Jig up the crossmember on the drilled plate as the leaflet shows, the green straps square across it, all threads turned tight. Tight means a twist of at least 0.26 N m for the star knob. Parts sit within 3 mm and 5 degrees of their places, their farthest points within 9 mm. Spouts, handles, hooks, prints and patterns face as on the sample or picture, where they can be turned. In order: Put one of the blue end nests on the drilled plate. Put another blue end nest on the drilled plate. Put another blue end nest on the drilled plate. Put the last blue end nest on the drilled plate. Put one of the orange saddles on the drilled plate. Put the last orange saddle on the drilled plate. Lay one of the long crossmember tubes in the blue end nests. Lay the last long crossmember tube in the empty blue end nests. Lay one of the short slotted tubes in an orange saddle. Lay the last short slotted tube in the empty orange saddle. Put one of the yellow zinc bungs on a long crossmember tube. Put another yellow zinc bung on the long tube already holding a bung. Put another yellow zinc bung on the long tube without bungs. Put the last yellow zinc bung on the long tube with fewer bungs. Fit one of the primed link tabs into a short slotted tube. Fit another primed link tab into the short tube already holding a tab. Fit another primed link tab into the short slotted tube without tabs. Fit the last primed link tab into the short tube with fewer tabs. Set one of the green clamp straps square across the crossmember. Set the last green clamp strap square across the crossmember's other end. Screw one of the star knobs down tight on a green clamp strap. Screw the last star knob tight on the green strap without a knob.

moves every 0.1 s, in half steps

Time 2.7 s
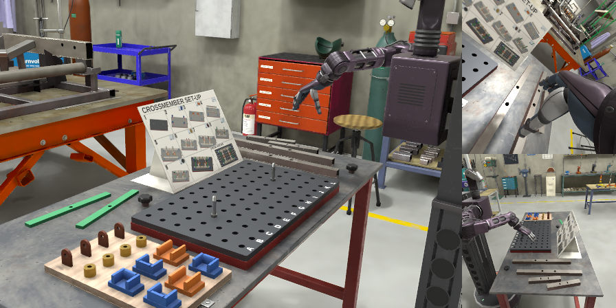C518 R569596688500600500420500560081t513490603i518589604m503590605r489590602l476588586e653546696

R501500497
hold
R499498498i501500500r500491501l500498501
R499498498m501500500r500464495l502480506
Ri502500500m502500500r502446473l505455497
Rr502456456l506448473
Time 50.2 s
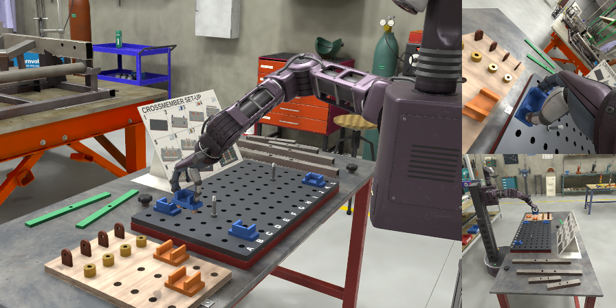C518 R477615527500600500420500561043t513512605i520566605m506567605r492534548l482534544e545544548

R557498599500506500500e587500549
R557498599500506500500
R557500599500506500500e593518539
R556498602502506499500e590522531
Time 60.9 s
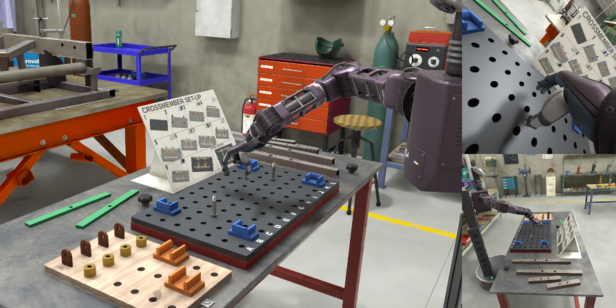C518 R506627596500600501415500553058t512504605i520574605m506574605r491534555l481534549e583555605

R470498384e430496471
R467500386
R463500388
R461500388
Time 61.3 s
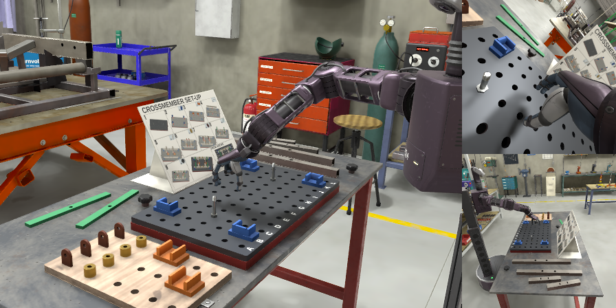C518 R499628574500600501415500553058t512504605i520574605m506574605r491534555l481534549e569555598

R458498387e418502440
R457500390e421496434
R453498390e424498427
R452500393e431506423
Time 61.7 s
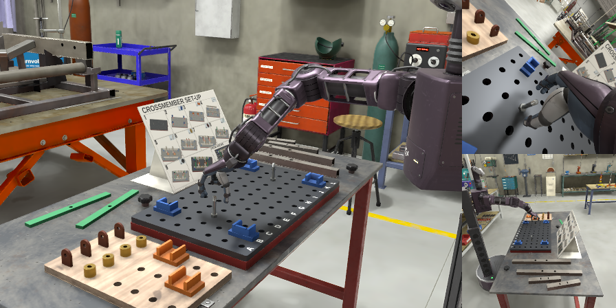C518 R490628552501600501415500553058t512504605i520574605m506574605r491534555l481534549e552555585

R450500394e433508415
R450498394e439508411
R452498393e446512406
R451496391e452516400
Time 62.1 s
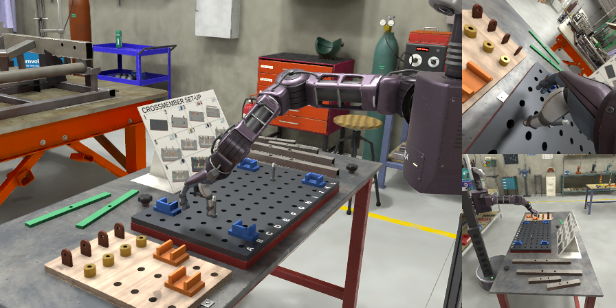C518 R480628531501600500415501553058t512504605i520574605m506574605r491534555l481534549e540557567

R454502397e461520400
R455506401e470520399
R460512414499500503500e478520405
R469516432
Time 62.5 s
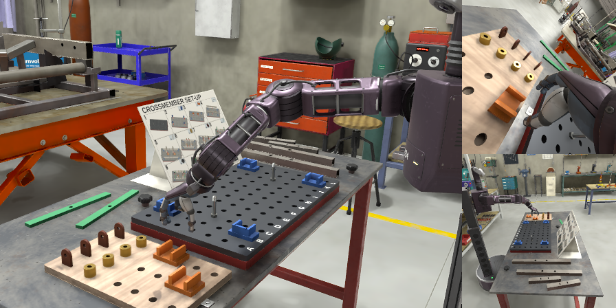C518 R471629512501600500416501554058t512504605i520574605m506574605r491534555l481534549e533561547

R482520457
R492524476
R497518492
R501510497
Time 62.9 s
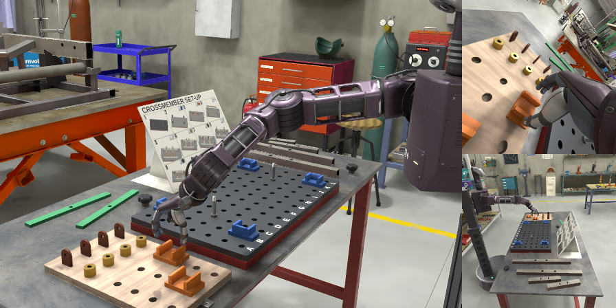C518 R468633506500600500416500554058t512504605i520574605m506574605r491534555l481534549e533565539

hold
R502500499
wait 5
R503500501
hold
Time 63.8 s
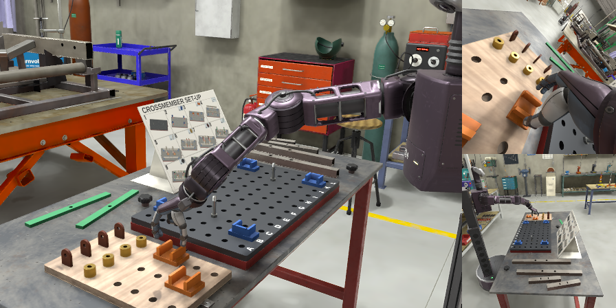C518 R468634506500600500416500554058t512504605i520574605m506574605r491534555l481534549e533565539

hold
hold
R503514501
R503528501
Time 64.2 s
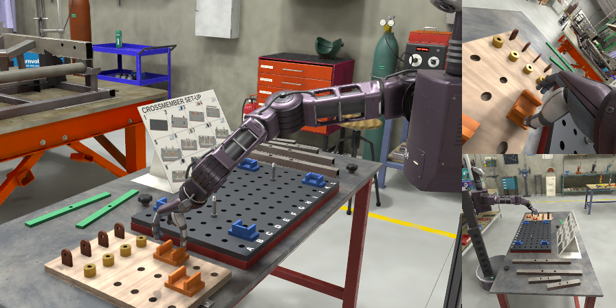C518 R468636507500600500416500554058t512504605i520574605m506574605r491534555l481534549e533566539

R503534501
R502530499t500504500i500495500m500495500l501499501
R503518498
R503510498t500504500i500495500m500495500
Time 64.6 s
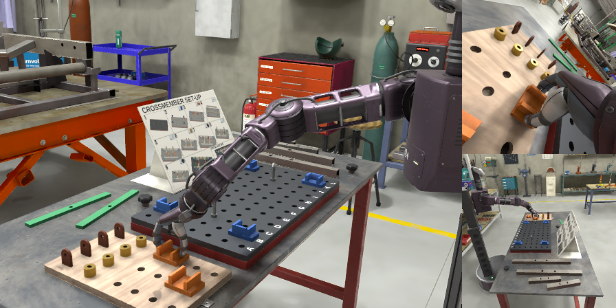C518 R468641507500600500416500554051t513507605i520570605m506570605r491534555l482533550e534570538

Rt500504500i500495500m500495500
Ri500495500m500495500
Rt500504500i500495500m500495500
Ri500498500m499498500
Rt501513499i499495500m499495499r500500498l500500498
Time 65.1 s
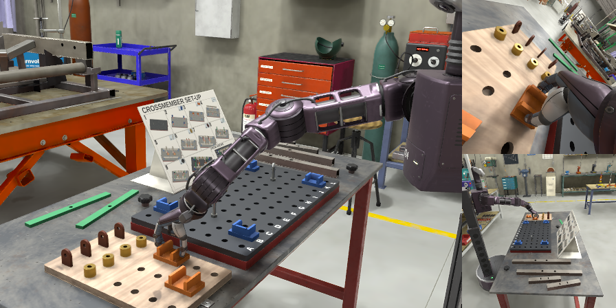C518 R468641507500600500416500554045t512509605i520566605m505567606r491534555l482533550e534570538

R502496499t502522496i499491498m499491497
R502490499t502523496i499490499m500490497r500500497l501500498
R502482499t501524495i499487498m500488497l501501498
R501468497m500487497r500500498
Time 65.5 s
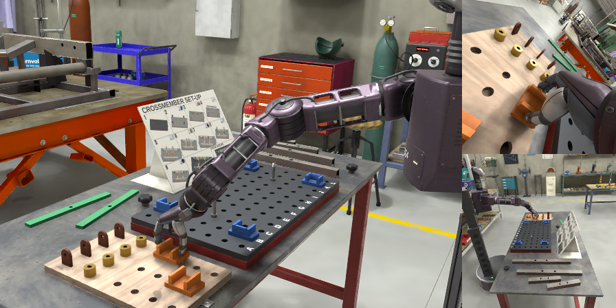C518 R468639507500600500416500554043t513511605i520566605m505566605r492534553l482533547e534569538

R502460499r500500498l500500498
R502456499r500500498l500500498
R502458499e497468511
R502472499m500488497r500500498l500501498
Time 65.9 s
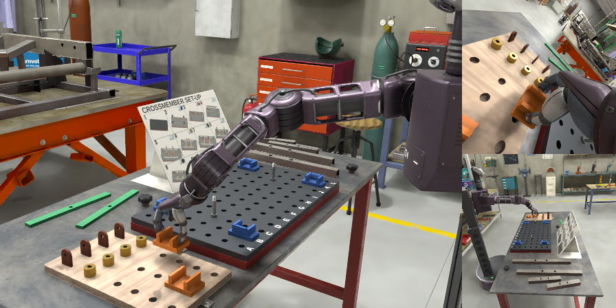C518 R468632507500600500415500553043t513511605i520566605m505566605r492534550l482533545e533564540

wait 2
Rr500501498l500501499
hold
R502486499
R502466499
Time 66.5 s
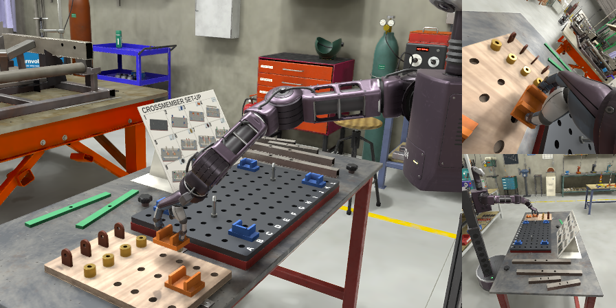C518 R468631507500600500416500554043t513511605i520566605m506566605r492534548l482535543e533563541

R498438508500496500500
R495416522500488500500
R490416541500478500500r500501499
R485436563500468500500e515456573
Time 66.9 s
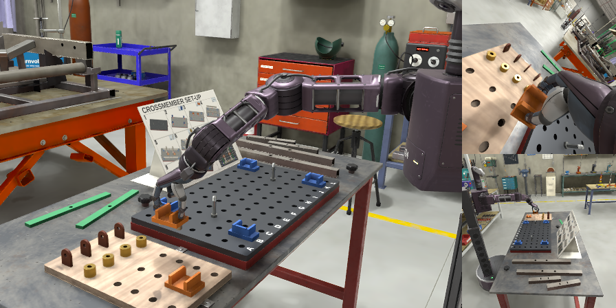C518 R467619510500600500413500549043t513511605i520566605m506566605r492534548l482535543e533555548

R481464575499464498500
R480484581500462500500
R479494579500460500500
R480498578500460500500
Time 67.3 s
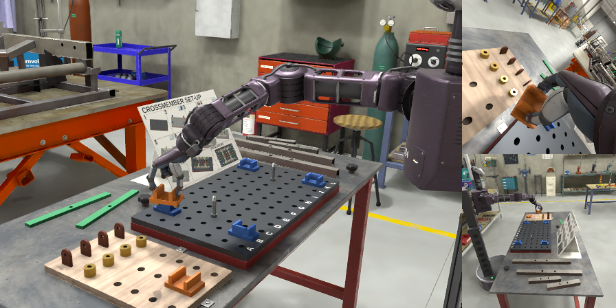C518 R462613527500600500403500522043t512511605i520566605m506566605r492535547l482535543e538552563

R484498576498460501500
R490498575498460501500
R500496571500460500500
R508496566501460502500
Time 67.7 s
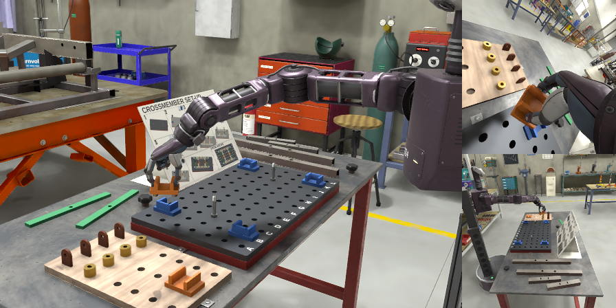C518 R460613542501600499400501495043t512511605i520566605m506566605r492535547l482535543e543554572

R518496559501460502500
R529498555500458500500
R539498551500458500500
R547498546500460500500
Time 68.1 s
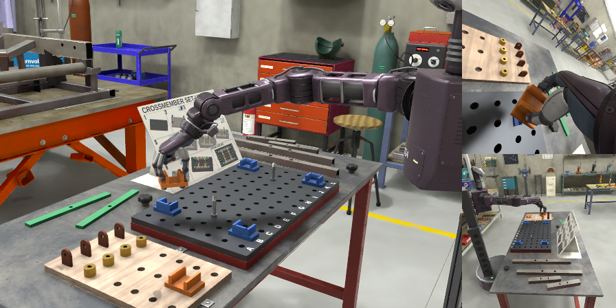C518 R465613554500600499405500468043t512511605i520566605m506566605r492535547l482535543e549557581

R558498539500460500500e547504549
R569496535500460500500e547502549
R576496531500460500500
R579494528500458500500
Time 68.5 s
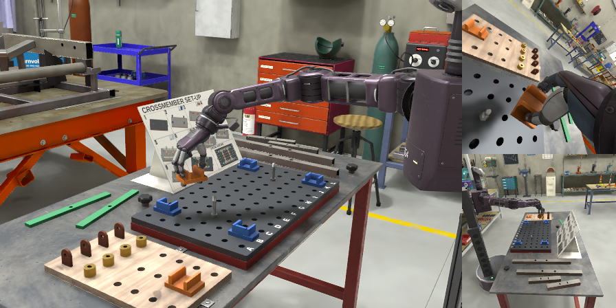C518 R477612562500600499417499444043t512511605i520566605m506566605r492535547l482535543e559557591

R582500526500458500500
R582504526500458500500
R580520526500462500500
R571544524502464499500
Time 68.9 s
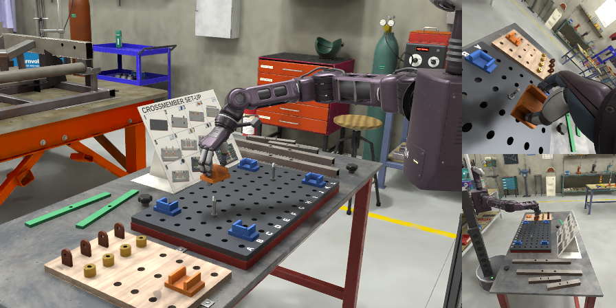C518 R492614567500600499436499423043t512511605i520566605m506566605r492535547l482535543e570559598

R556564517501472497500
R534568509499482498500
R518560503
R506544499e495514496
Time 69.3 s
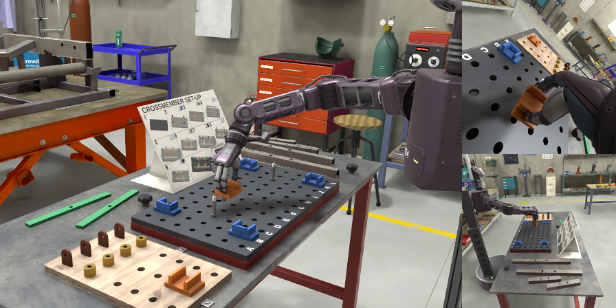C518 R500627570501600498447499415043t512511605i520566605m506566605r492535547l482535543e573565599

R503528498
R501512497
R503504498
hold
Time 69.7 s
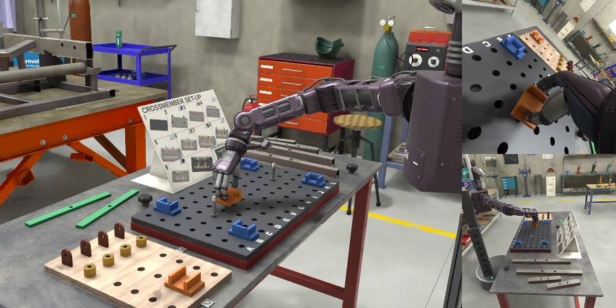C518 R501631570501600498447499415043t512511605i520566605m506566605r492535547l482535543e572566599

hold
R501498497
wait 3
R501500497
R499502498
R500506500
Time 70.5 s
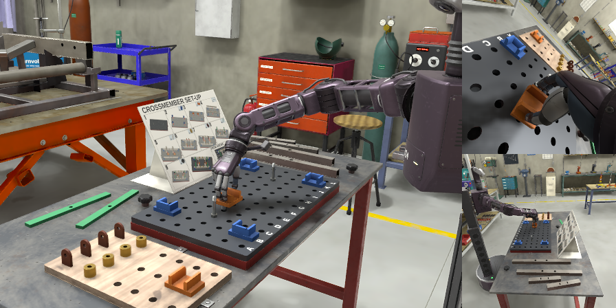C518 R500632570501600499447499415043t512511605i520566605m506566605r492535547l482535543e572566599

R502508499
R503514498
R502516496
R501516497
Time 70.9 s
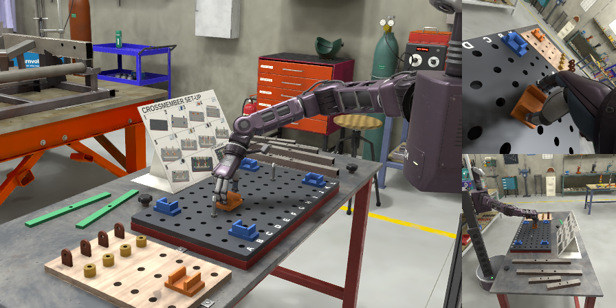C518 R500635570501600498447499415043t512511605i520566605m506566605r492535547l482535543e572568598

R502512499
hold
hold
R502502499t501518497i499491499m499491498r500501500
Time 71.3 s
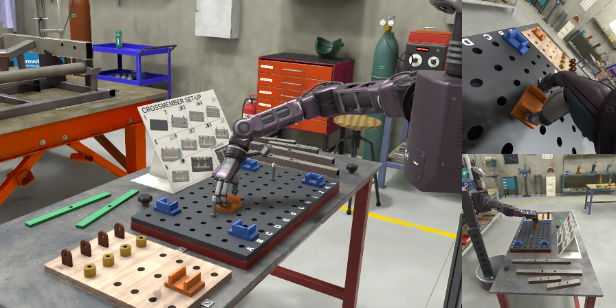C518 R500636570501600499447499415043t512511605i520566605m506566605r492535547l482535543e571569598

Rt500506500i500497500m500497500r500501500
Rt500499500i500501500m500501500r500499500
Rt500497500i500503500m500503500r500499500
Rt500495500i500505500m500505500
Rt500495500i500507500m500507500r500500503l500500501
Rt500495500i500504500m500507500r500499503l501498503
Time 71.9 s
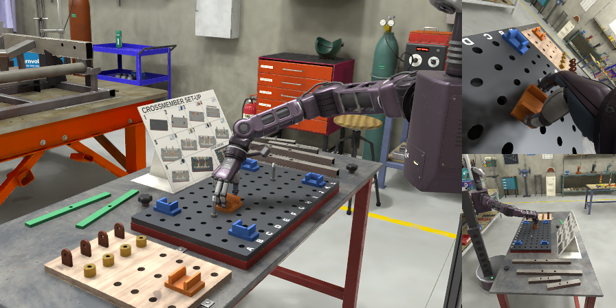C518 R500637571501600499447499415054t512505605i520573606m505571605r492535548l482535544e571569598

Rt500499500m500506500r500499506l501498505
R501496497t500499500i500501500m500506500l500499502
R501478497m500505500r500500502l500500501
R498454497m500502500r500500502l500500501
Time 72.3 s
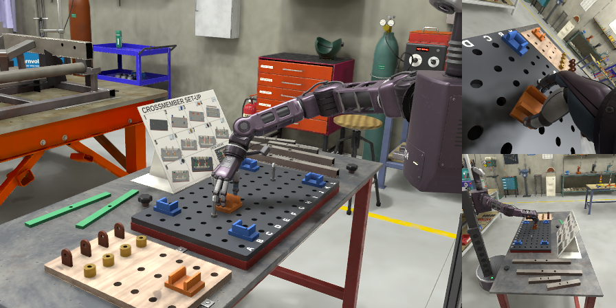C518 R500634570501600499447499415060t512504605i520574606m506578605r492534553l482533547e572568598

R484430489503506501500m500498500
R466420476502514499500
R437434459500524500500r500500501l500500501e460472480
R415458447500532500500m500499500l500500501e440478464
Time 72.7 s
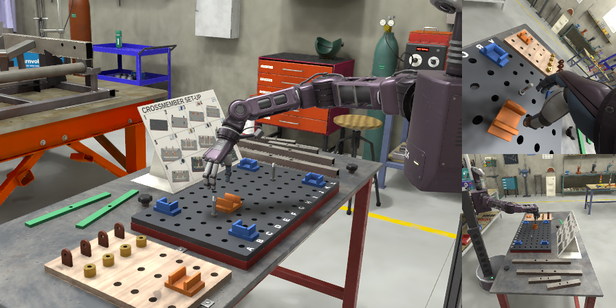C518 R492621565501600499438500422059t512503605i520574606m505575605r492534555l482533549e569563597

R401480439500538500500l500500501
R400492438500540500500l500500501
R399498436501540502500
R400500438501538502500
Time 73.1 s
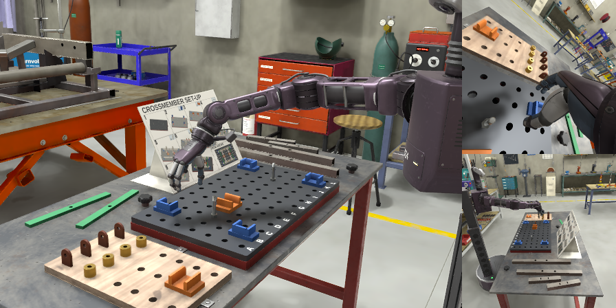C518 R472620553501600499419500441059t512503605i520574606m505575605r492534555l482533550e554561585

R405500434501540502500
R413500432503542501500
R427498425503542501500e441492402
R442498423501542502500e454484408
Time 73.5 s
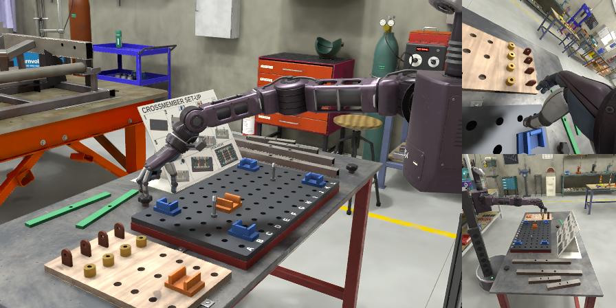C518 R455620540502600499406501465059t512503605i520574606m505575605r492534555l482533550e540561567

R464498419502540503500e463480422
R480500416501540502500
R500500410501542502500
R516500405501542502500
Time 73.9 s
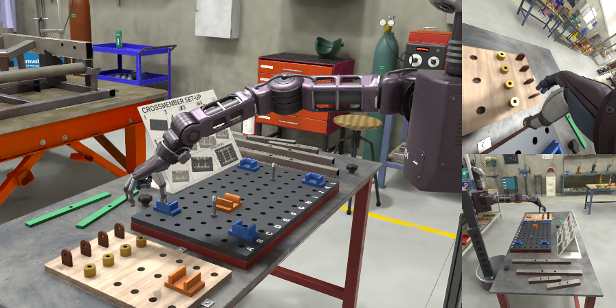C518 R452620523501600500400501492059t512503605i520574606m505575605r492534555l482533550e534557553

R536498402501542502500
R551498400500542500500
R561498401500542500500e489486453
R562498400500540500500e492496446
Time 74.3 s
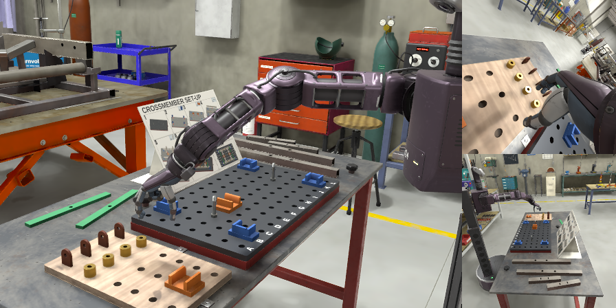C518 R462620504500600500402500520059t512503605i520574606m505575605r492534555l482533550e532552543

R566500398500540500500
R565502400500538500500
R563516404500536500500
R557532415500534500500e505542421
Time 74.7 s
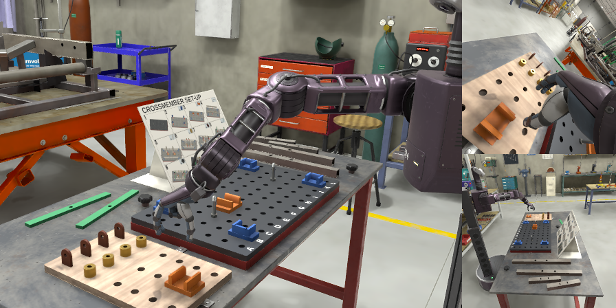C518 R472621487500600500409500542059t512503605i520574606m505575605r492534555l482533550e531553529

R542548436500526500500e511566441
R527556460499516498500e513572461
R514552482e511558476
R508540495500502500500e508540490
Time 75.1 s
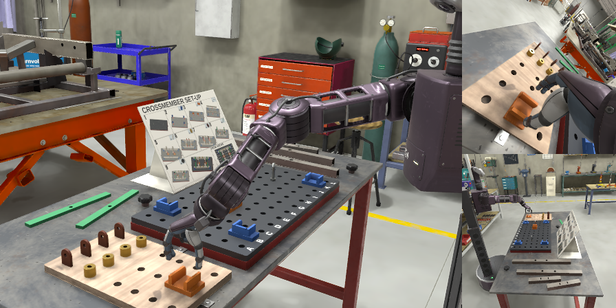C518 R478632478501600500415501553059t512503605i520574606m505575605r492534555l482533550e533565520

R503522498e505526497
R502510499e504516502
Re503512501
hold
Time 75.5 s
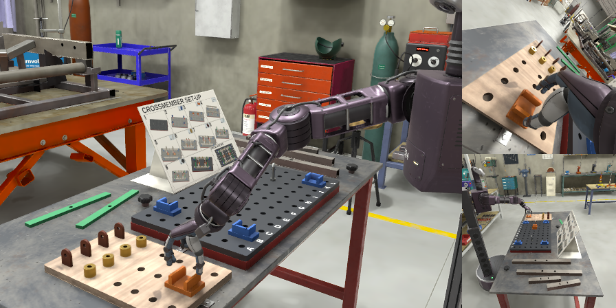C518 R479634477501600500415500553059t512503605i520574606m505575605r492534555l482533550e534569520

hold
hold
hold
R501514502
R501528502499502503500
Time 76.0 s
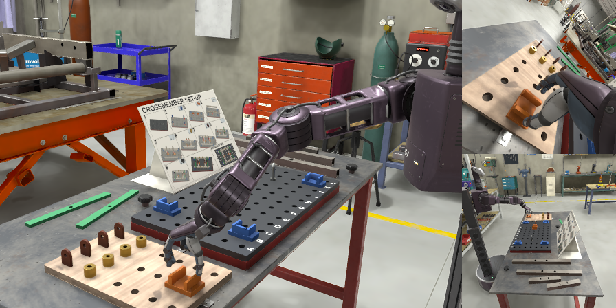C518 R478636478501600500415500553059t512503605i520574606m505575605r492534555l482533550e535570520

R502534499
R502528499t500504500i500496500m500495500e508530490
R502520499e507522496
R502510499i500496500m500495500
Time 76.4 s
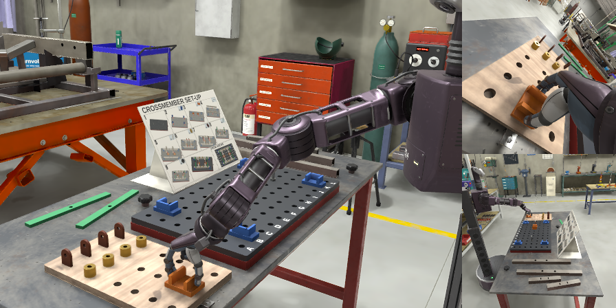C518 R478641478500600500416500554052t512506605i520571606m505571605r492534555l482533550e536575518

Rt500504500i500496500m500495500
Rt500504500i500496500m500495500
Ri500496500m500495500
Rt500499500i500495500m500499500
Rt500503500i500498500m500498500
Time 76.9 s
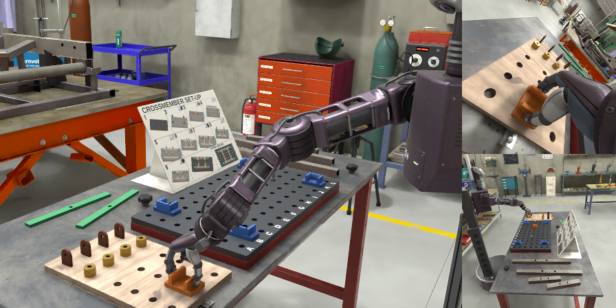C518 R478641478500600500416500554046t512508605i520567606m505567605r492534555l482533550e536575518

Rt501512499i499495499m500494499r500500499l501500499
R502490499t502522497i499492499m500491498r500500497l501500498
R502482499t502524496i499490498m499490497
R502468499t502524495i499488498m499488497l500500498
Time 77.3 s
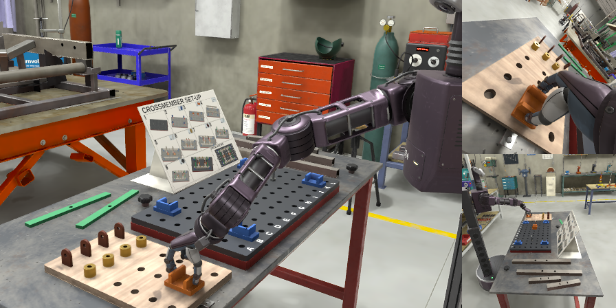C518 R478640478499600500416500554043t513511605i520566605m505566605r492534553l483533548e536575518

R503460501t501524495i499487498m499487497r500500498l500500498
R503456501r500500498e489470509
R503458501r500500498l500500498e489462509
R502474499e493472504
